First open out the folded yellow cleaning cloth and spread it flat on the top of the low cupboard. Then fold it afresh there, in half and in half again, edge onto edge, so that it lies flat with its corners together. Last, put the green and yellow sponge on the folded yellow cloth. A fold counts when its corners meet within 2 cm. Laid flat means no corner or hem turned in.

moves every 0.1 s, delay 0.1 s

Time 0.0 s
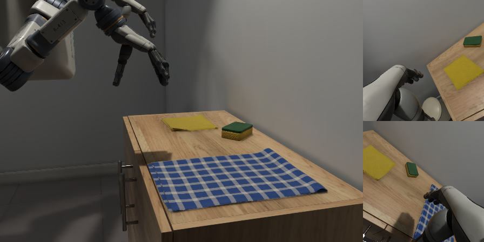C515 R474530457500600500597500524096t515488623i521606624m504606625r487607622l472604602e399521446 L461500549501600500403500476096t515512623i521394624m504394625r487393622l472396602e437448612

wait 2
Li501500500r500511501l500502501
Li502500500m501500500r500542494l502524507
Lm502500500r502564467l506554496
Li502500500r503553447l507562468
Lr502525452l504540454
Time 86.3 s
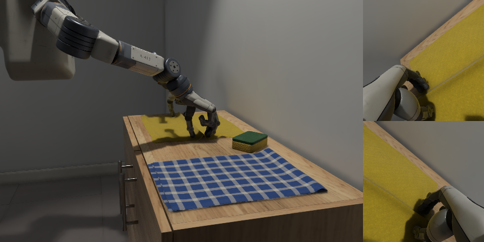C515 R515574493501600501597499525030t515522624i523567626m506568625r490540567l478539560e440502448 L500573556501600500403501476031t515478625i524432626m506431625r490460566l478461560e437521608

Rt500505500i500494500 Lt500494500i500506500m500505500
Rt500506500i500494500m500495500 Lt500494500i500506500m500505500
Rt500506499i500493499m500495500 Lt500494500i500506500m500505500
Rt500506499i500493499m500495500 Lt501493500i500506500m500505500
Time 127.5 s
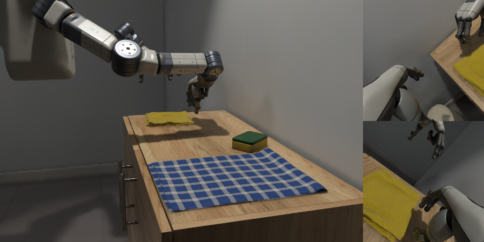C515 R511564540494597523476476594041t515519624i524575625m507575625r490540566l479539559e462517486 L475545586508600501401508489096t515512623i524394624m507394625r491459566l479461559e416512644

hold
L500500500
hold
hold
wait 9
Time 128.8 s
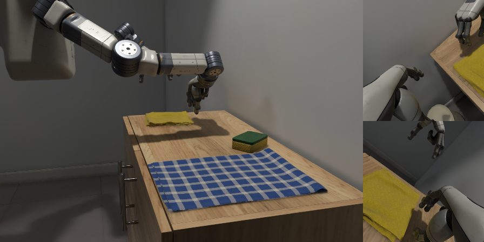C515 R511564540494597523477476594041t515519624i524575625m507575625r490540566l479539559e462517486 L475545586508600501401508489096t515512623i524394624m507394625r491459566l479461559e416513644

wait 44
R504497493500507500500t500490500i500510500m500510500 L496492517500501500500
R507494487499515500500t500478500i500522500m500522500 L492484533500502501500
R508493484499519500500t500478500i500522500m500522500e487502472 L489480539500502501500
R509493484500519500500 L489480538500503501500
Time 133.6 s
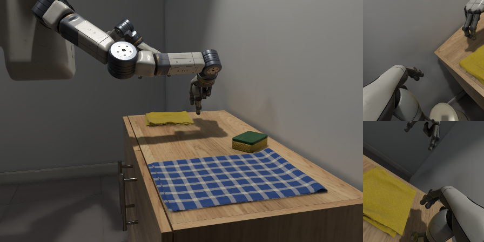C515 R514562535498597523494477597077t515501625i524594626m507593626r490540566l479539559e458518478 L472539597508600500401508491096t515512623i524394624m507394625r491459566l479461559e406506652

R509494484500518500500 L490481537500503502500
R508494485499518500500 L491481538500502502500
R508493485499518500500 L491481538500502501500
R508494485499518500500 L491482535500502501500
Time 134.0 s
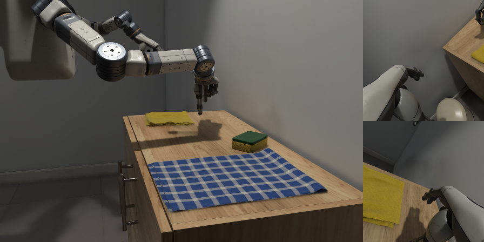C515 R518559528504598522521478595088t515495624i524598625m507598625r490540566l479539559e453518469 L468530614506600500400506495096t515512623i524394624m507394625r491459566l479461559e390495659

R509495485499518500500 L494488522
R509495484499518500500
R509496484499519500500
R509496483500519500500
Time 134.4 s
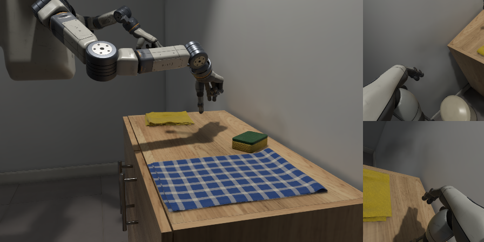C515 R522557522509598519544479587088t515495624i524598625m507598625r490540566l479539559e449517464 L467527620505600499400505496096t515512623i524394624m507394625r491459566l479461559e384491660

R509497483500518500500
R509498482500518500500
R509499482500518500500
R509500482500518501500
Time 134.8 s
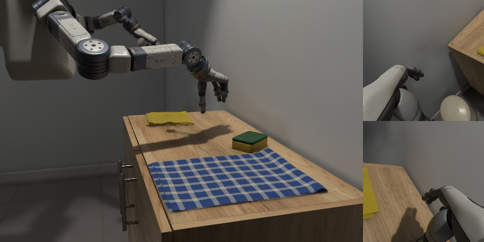C515 R526556514514598515567479572088t515495624i524598625m507598625r490540566l479539559e446515458 L467527620505600500400505496096t515512623i524394624m507394625r491459566l479461559e385492660

R509500482500518501500
R509500482500519500500
R509501482500519500500
R509500482500519500500
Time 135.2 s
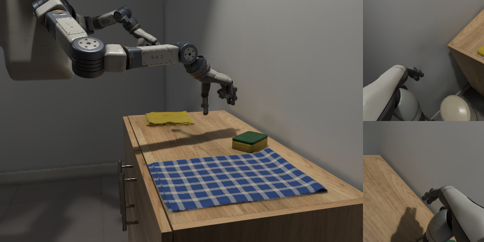C515 R530556506517598511584480550088t515495624i524598625m507598625r490540566l479539559e443514456 L467527620505600500400505496096t515512623i524394624m507394625r491459566l479461559e385492660

R509500482500518501500
R509501482500518501500
R509501481500519500500
R509500482500519500500
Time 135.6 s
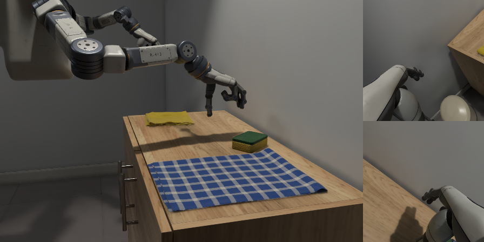C515 R535556496519598505596481522088t515495624i524598625m507598625r490540566l479539559e443516456 L467527620505600500400505496096t515512623i524394624m507394625r491459566l479461559e385492660

R509500482500518500500
R509500482500518500500
R509501482499518501500
R510500482499518501500
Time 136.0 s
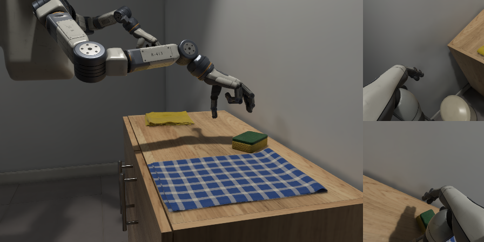C515 R539557488518598500598482495088t515495624i524598625m507598625r490540566l479539559e444518459 L467527620505600500400505496096t515512623i524394624m507394625r491459566l479461559e385492660

R510500481500519500500
R509500482500519500500e509500509
R509501482500518500500 L500500500500501500500
R510500482500518500500
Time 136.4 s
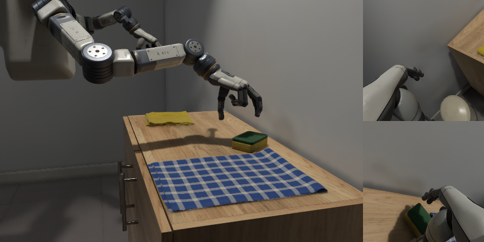C515 R542557481517598495594482471088t515495624i524598625m507598625r490540566l479539559e447518462 L467527620505600500400505496096t515512623i524394624m507394625r491459566l479461559e385492660

R509501482500518500500
R509501482499518501500
R510500481499519501500
R509500483500517500500
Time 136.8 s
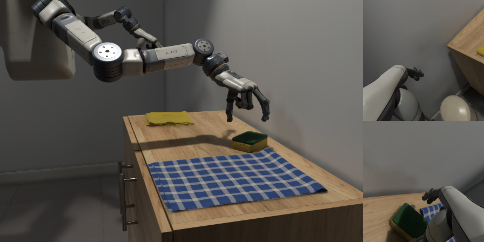C515 R546557473514599491582483446088t515495624i524598625m507598625r490540566l479539559e452518468 L467527620505600500400505496096t515512623i524394624m507394625r491459566l479461559e385492660

R505500490500510500500
R502500496
hold
hold
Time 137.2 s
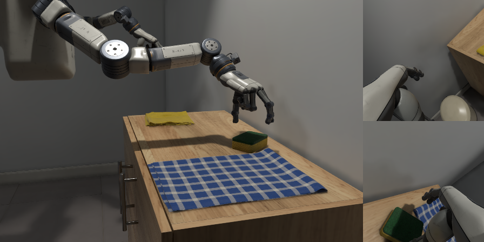C515 R548557469513599489575483436088t515495624i524598625m507598625r490540566l479539559e457517473 L467527620505600500400505496096t515512623i524394624m507394625r491459566l479461559e385492660

hold
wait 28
R500511504
R501522507
R501525507500499500500
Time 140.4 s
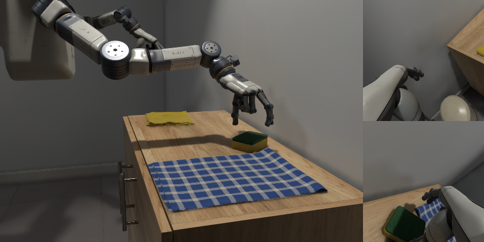C515 R548560470513599489575483436088t515495624i524598625m507598625r490540566l479539559e456517474 L467527620505600500400505496096t515512623i524394624m507394625r491459566l479461559e385492660

R501522504
R500520501
R500518500
R500511500
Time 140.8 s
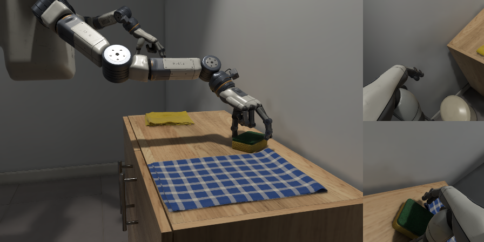C515 R549570472513599489576483437088t515495624i524598625m507598625r490540566l479539559e456520477 L467527620505600500400505496096t515512623i524394624m507394625r491459566l479461559e385492660

hold
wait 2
Rt500505500i500496500m500496500
Rt500513500i500487500m500488500
Rt500513500i500487500m500488500
